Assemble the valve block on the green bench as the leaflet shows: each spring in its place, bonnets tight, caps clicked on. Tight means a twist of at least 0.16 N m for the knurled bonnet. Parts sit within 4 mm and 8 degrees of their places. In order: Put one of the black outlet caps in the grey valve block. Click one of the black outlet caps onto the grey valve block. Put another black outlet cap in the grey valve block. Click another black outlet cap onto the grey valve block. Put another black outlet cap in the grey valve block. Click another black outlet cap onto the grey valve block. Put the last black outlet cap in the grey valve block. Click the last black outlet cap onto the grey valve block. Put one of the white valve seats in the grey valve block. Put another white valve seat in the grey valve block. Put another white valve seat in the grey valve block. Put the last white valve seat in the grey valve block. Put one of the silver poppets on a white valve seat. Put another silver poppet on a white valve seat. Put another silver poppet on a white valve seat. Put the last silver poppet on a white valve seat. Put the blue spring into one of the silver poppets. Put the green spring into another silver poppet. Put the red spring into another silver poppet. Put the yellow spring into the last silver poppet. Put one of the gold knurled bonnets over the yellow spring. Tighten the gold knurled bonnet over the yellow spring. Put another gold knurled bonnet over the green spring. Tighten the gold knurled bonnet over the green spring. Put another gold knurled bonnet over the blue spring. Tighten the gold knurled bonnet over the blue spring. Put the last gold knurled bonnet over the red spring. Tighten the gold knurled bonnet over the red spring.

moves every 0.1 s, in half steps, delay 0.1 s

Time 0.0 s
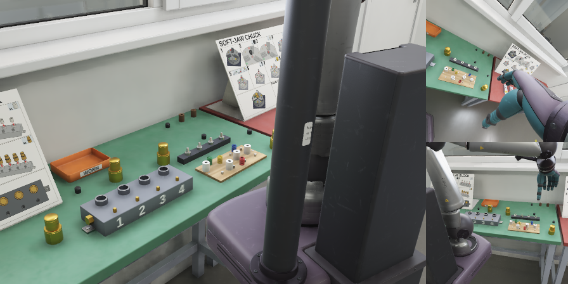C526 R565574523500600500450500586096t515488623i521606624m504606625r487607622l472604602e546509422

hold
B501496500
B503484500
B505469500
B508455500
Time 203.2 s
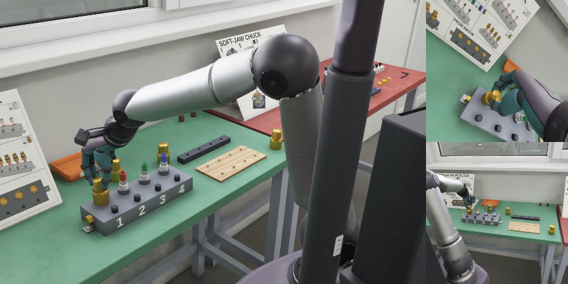C526 R439637470500600498430501572021t516529624i524565625m506565625r490542556l478542551e529549409

R502496500504630498500
R502496500504634498500
R502496500502636498500
R502498500502636498500
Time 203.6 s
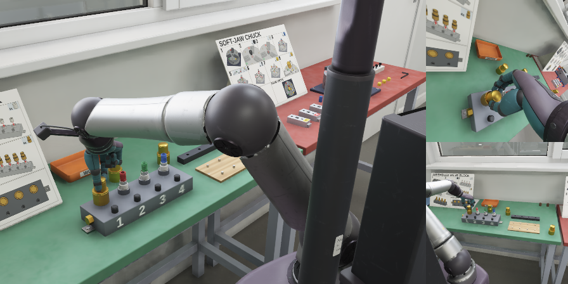C526 R439636470500600500498500600022t516528625i524564625m507564625r490542556l478542551e512561389

R504498500500636498500
R504498500500636498500
R504498500498636500500
R504498500498630500500
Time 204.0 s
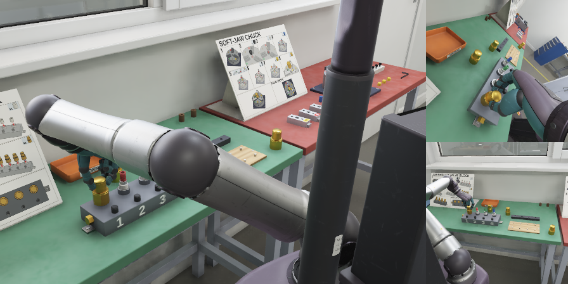C526 R439636470499600501571500570022t515527625i524564625m507564625r490542556l478542551e493579390

R504498498498594498500
R504498498498552498500
Rt502514496i498495498m500494498r499501499
hold
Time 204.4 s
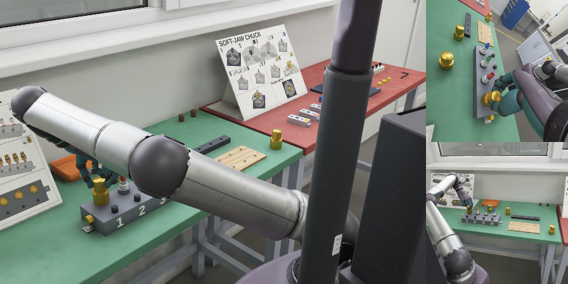C526 R439636470500600501596499526022t515527625i524564625m507564625r490542556l478542551e483589404

hold
hold
R504498500498484500500t500508498i500497499m500497499
R504498500498466500500t500501500i500499500m500499500
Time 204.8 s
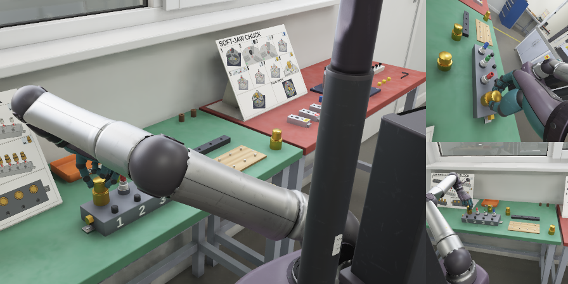C526 R439637470500600501597499525022t516527625i523564625m507564625r489543556l478542551e482589405

R502496500498430500500t500498500i500502500m500502500e530472436
R502496500498398500500t499496500i500504500m500504500
R502498498500376500500t499496500i500505500m500505500
R502498498500366500500i500502500
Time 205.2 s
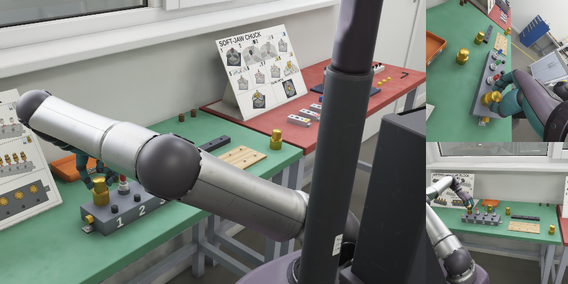C526 R439636470500600500578500563028t516524625i524567625m507567625r489543556l478542551e487584397

R502498498500364500500t499499500i500501500m500503500r500498504l501498503
R502498498502364500500t499501500r500499504l500499503
R502500498502364502500i500501501r500498507l500499504
R502500498502366502500r500500504l500499502
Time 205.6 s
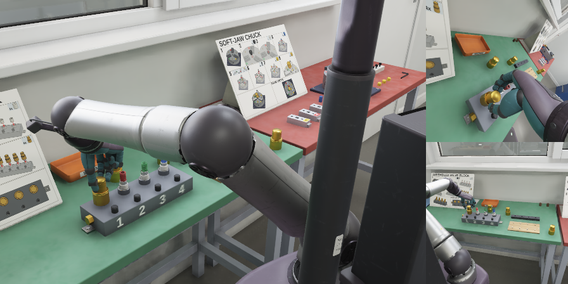C526 R439636470501600499510501600032t515522625i524569625m507570625r490542559l478541554e504569387

R502500498500370502500i500501500r500501503l500500502
R502500498500376502500r500500502l501498503
R500498498500386502500r500500502
R500494498502396504500l501499503
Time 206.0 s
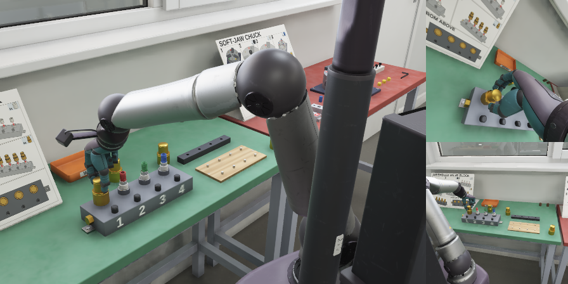C526 R439637470502600499439502579033t515523625i524570625m507571625r490541564l478539557e523552401

R500492500502404504500r500499501
R502492500500408504500e532490584
R502492500500408504500r500499501
R500492500500406504500
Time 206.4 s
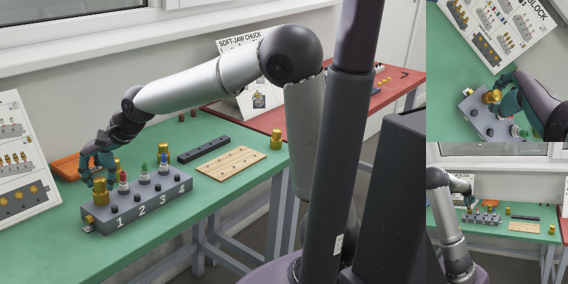C526 R439637470502600500406502534033t515523625i524570625m507571625r490540566l479539560e532547419

R500494500498396504500
R500494500498382504500
R500494500498370504500
R500494500498366504500e436550590
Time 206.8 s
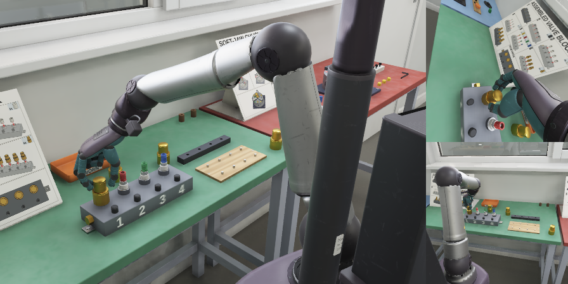C526 R439637470501600501404502472033t515523625i524570625m507571625r490540566l479539560e530549431

R500494500498364502500
R502496500496364500500
R502496502496364500500
R504498502498364500500
